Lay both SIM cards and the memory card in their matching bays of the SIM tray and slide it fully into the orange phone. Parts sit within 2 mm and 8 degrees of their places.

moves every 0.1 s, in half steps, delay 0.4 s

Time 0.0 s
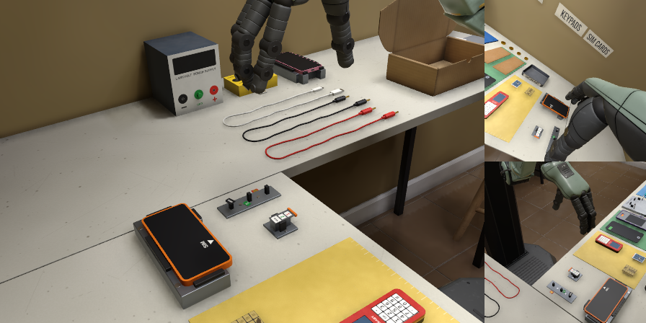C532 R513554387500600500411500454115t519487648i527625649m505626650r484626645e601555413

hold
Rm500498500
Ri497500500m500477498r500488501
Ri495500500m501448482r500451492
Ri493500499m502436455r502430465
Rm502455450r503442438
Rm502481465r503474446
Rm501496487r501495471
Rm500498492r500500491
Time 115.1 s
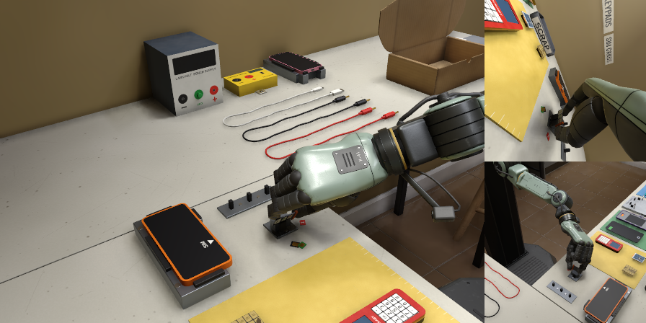C532 R508610385448575541417466456015t520530648i521575649m508553582r487549573e638563417

hold
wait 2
Rt500502500i500499500
hold
Rt499500500i499502501m500500501r500500502
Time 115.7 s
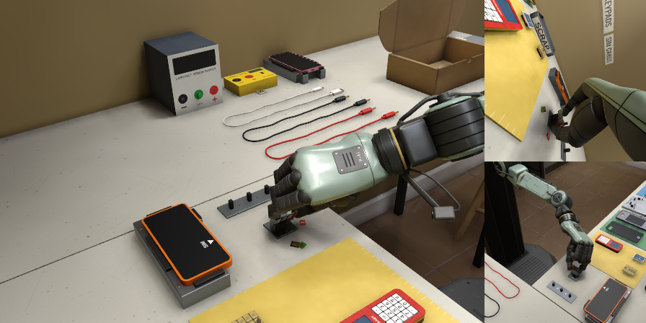C532 R508610385448575541417466456014t520530648i521574649m508553582r487549573e638563417

Rt500496500i499508501m500500503r500499504
Rt500494501i498513501m500501505r500499506
Rt500494500i499511500r500499505
Ri499507500r500500503
Rm499500502
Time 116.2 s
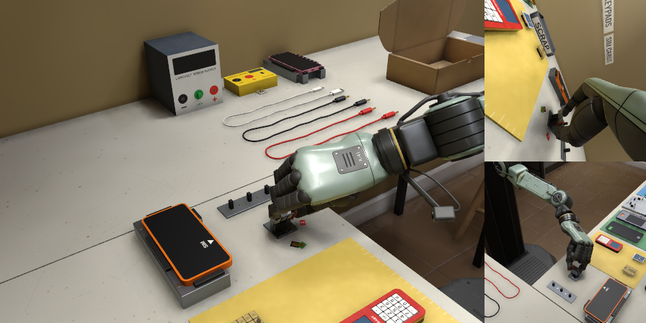C532 R508610385448575541417466456014t519531648i521574649m508552582r487549573e638563417

hold
hold
R499500503m500499501
R499498503
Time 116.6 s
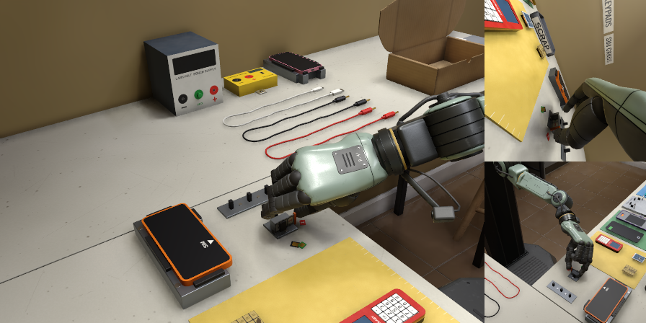C532 R508610385448575541417466456026t519525649i520587650m508553587r487548579e638563417

R499498503
R499498503
R497498503
R499498503
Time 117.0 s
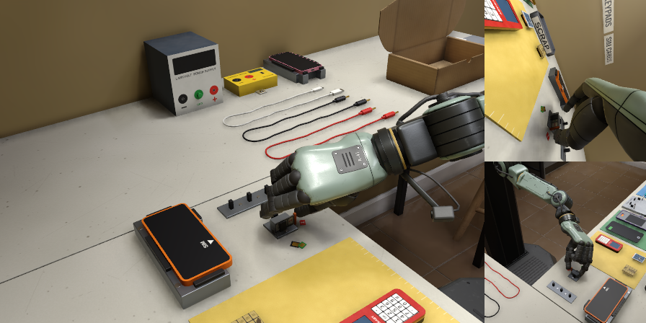C532 R508610385448575541417466456028t519524648i520588650m508553589r487548579e638563417

hold
hold
hold
hold
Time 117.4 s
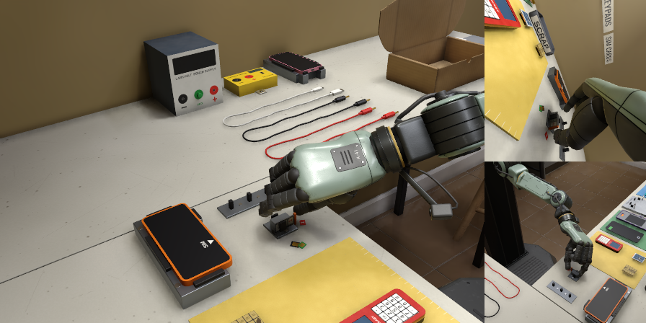C532 R507609386448575541417466456028t519524648i520588650m508552589r487548579e638563417

R498500501
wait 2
R501484502
R502470506497502499500t500501500i500499500
R503468508492512496500
R502476506487522494500
